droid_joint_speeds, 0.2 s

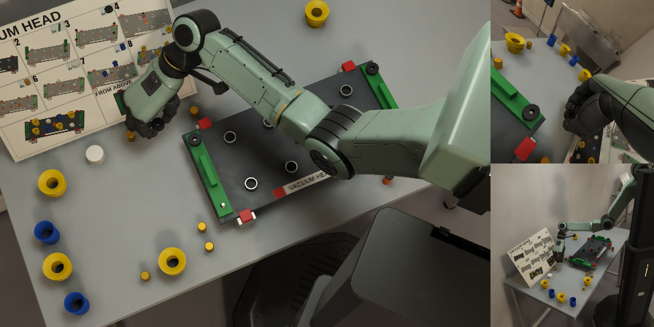R joints -71 22 67 36 -81 -80, 137 549 915, 0 1 -100, -85 53 0, 19, tips 20 37 149, 31 75 150, 8 75 150, -13 50 69. Torso joints 837. Base. Camera -296 164 2245, 30 13 -94, 41 -91 1

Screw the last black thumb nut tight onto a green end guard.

[-0.14, -0.34, 0.87, 0.02, -0.68, 0.01, 0.96, 0.000, 0.000, 0.000, 0.000, 0.000, 0.000, 0.000, 0.000, 0.000, 0.000, 0.010, -0.008, 0.000, 0.000, 0.000, 0.00]
